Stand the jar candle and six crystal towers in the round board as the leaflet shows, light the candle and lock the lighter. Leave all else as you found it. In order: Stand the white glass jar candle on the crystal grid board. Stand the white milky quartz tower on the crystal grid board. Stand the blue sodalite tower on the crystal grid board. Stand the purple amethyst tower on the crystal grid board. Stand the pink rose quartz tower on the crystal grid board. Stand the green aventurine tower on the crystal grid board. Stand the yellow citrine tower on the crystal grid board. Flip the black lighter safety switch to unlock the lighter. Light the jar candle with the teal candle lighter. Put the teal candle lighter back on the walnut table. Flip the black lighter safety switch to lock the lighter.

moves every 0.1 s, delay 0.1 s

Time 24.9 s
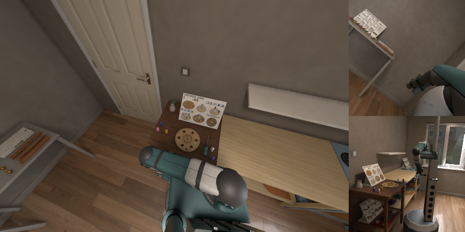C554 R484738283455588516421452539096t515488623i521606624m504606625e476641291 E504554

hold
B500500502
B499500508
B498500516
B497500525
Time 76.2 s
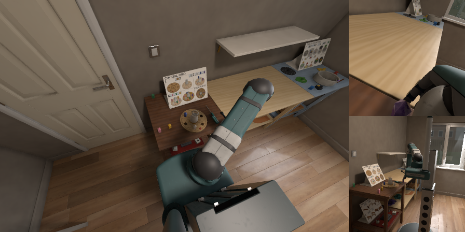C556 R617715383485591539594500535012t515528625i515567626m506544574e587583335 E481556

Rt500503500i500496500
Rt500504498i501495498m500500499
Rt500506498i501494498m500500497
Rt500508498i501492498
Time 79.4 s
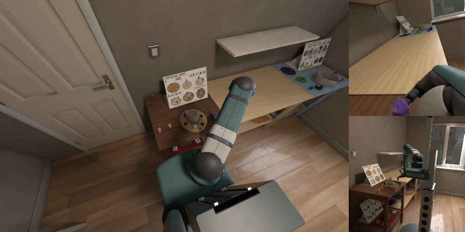C556 R588705391479561576596500527010t515530624i515565626m507544566e574587346 E481556

R453500516497487499500
R458502515497489499500
R465505512497490499500
R478510508
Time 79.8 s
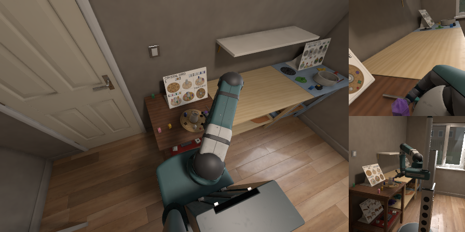C556 R570706397468565569590500543010t516530624i515565626m507544566e563586350 E481556

R490515503499498500500
R497511501
R499503501500500500500
hold
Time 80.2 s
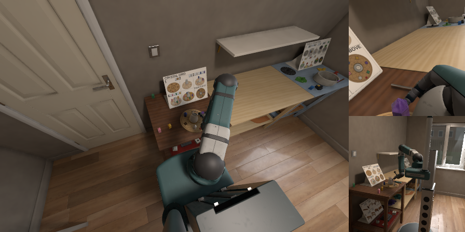C556 R567710398466565568589500545010t516530624i515565626m507544566e562590352 E481556

R500500499
hold
hold
R500501499500499499500
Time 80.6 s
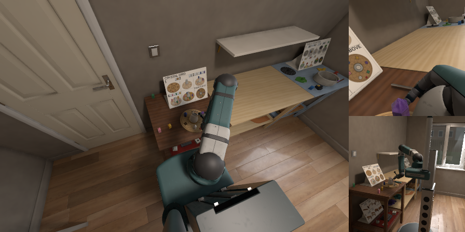C556 R567710397466565568590500545010t516530624i515565626m507544566e562590352 E481556

R500503499
R500505500500500500500
R500505500
R500504500
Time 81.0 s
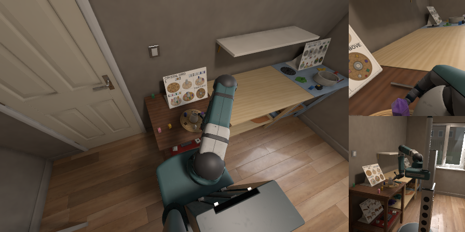C556 R567712397466566567589500545010t516530624i515565626m507544566e562592352 E481556

R500504500
R500504500
R500505500
R500504500
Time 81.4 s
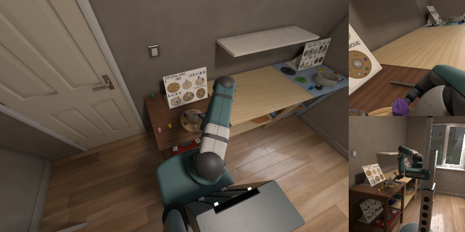C556 R567714397466566567589500545010t516530624i515565626m507544566e562594353 E481556

R500502499
R500501499
hold
hold
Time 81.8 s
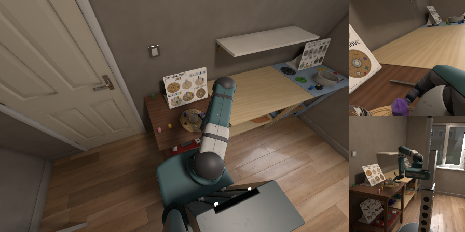C556 R567714397466566568589500545010t516530624i515565626m507544566e562595353 E481556

Rt500503500i500496499
R500500499t499500500i499500500
R500499499t500498500i500502500
R501497499t500496500i500504500
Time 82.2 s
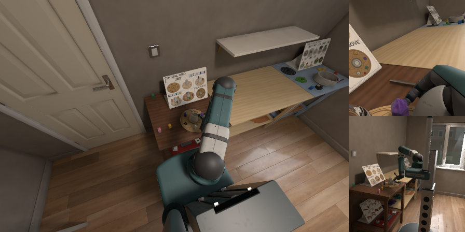C556 R567714397466566567589500545012t516528625i515566626m507544566e562594353 E481556

R503488495500501500500t500493500i501507500m500500502
R504476491t500495500i500505500m500500505
R500462491499500499500i500502499m500500506
R496452494499499499500
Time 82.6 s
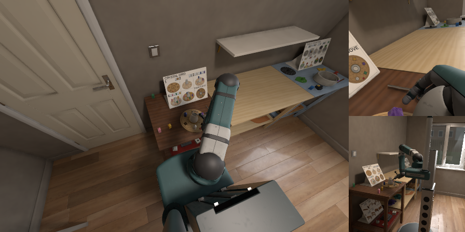C556 R568704394467566567590500544020t516522625i515572626m507544571e562584349 E481556

R491448497499497498500m499500503
R485450499497495497500
R473463496495491496500
R463478492494487494500m500500501
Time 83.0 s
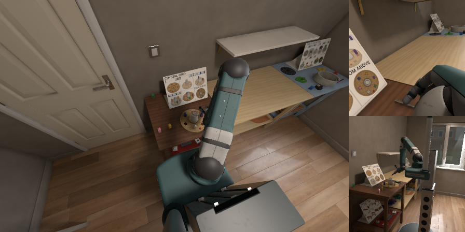C556 R561684392465571562586498551020t516522625i516572625m506544574e555562338 E481556

R459490491494485492500
R459497490494484492500
R459499490494484493500
R459499490494484493500
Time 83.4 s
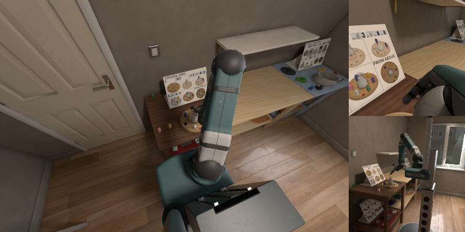C556 R544682387461580546571494570020t516522625i515572625m506544574e545556334 E481556

R459499490495483493500
R460499490495483493500
R461499490495483493500
R461499490496483493500
